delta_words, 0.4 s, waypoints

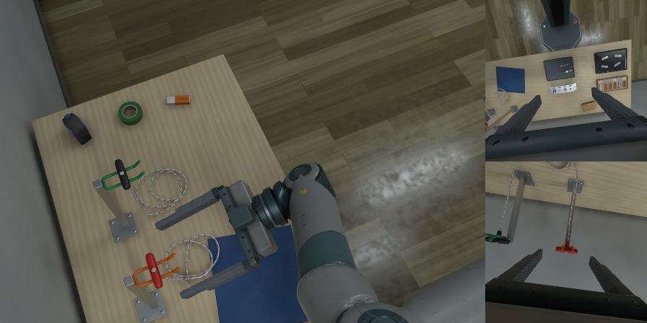R -126 832 211, -88 30 -37, 39 0 -92, 119. L 172 664 -177, 0 100 0, 39 0 -92, 128. Camera 1911, -1 90 43, 100 1 0

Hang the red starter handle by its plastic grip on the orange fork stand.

R right 52 up 29 away 22 tipaway 0 open 7 L right 0 tipaway 0
